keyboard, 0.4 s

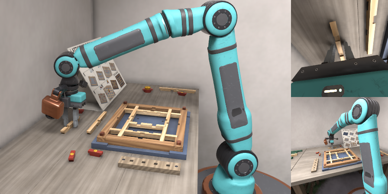R -265 448 984, 0 100 0, 98 0 -21, 28. Camera 1264, 1 32 95, 100 -4 0

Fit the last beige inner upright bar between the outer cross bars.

> x28
